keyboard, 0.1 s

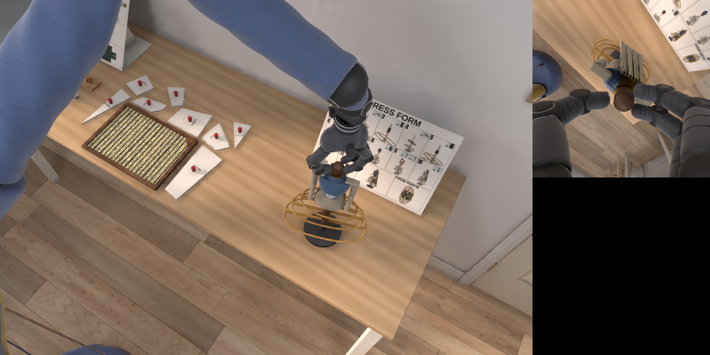R 181 953 617, 1 100 0, 97 0 23, 29, tips 0 -26 159, 15 25 160, -15 25 160. Base. Camera 2087, 0 85 53, 100 0 0

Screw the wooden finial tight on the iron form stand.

> x6 thumb 0 1 0 index 0 -2 0 middle 0 -2 0
